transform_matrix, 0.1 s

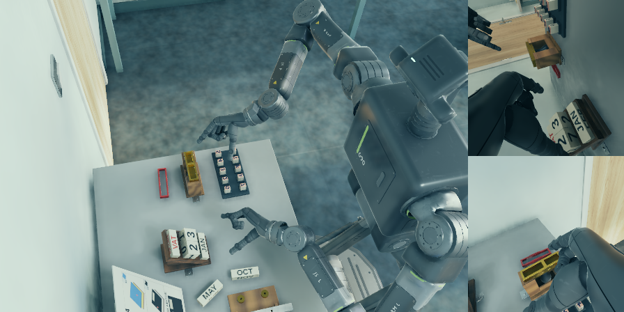R 392 -292 184, 51 49 -71, 70 -71 1, 67, tips 15 -9 124, 15 102 125, 6 43 74, -10 40 66, -22 39 59. L 402 -48 103, 87 0 -49, 0 100 0, 68, tips 15 10 124, 15 -103 125, 6 -43 74, -10 -40 66, -22 -40 59. Base. Camera 562 520 1354, -16 -54 -82, -97 23 3
right matrix: 0.500 0.700 0.509 0.392 0.498 -0.714 0.492 -0.292 0.708 0.008 -0.706 0.184; gripper: 0.067; thumb: 0.015 -0.009 0.124; index: 0.015 0.102 0.125; middle: 0.006 0.043 0.074; ring: -0.010 0.040 0.066; little: -0.022 0.039 0.059
left matrix: -0.490 0.004 0.872 0.402 0.002 1.000 -0.004 -0.048 -0.872 0.000 -0.490 0.103; gripper: 0.068; thumb: 0.015 0.010 0.124; index: 0.015 -0.103 0.125; middle: 0.006 -0.043 0.074; ring: -0.010 -0.040 0.066; little: -0.022 -0.040 0.059
base: 0.000 0.000 0.000

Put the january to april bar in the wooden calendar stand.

right matrix: 0.501 0.700 0.509 0.392 0.499 -0.714 0.491 -0.293 0.708 0.008 -0.707 0.185; thumb: 0.015 -0.010 0.124; index: 0.015 0.103 0.125; ring: -0.010 0.040 0.065; little: -0.021 0.039 0.060
left matrix: -0.489 0.002 0.872 0.365 0.002 1.000 -0.001 -0.047 -0.872 0.001 -0.489 0.124; thumb: 0.015 0.009 0.124; middle: 0.006 -0.043 0.075; little: -0.021 -0.040 0.059
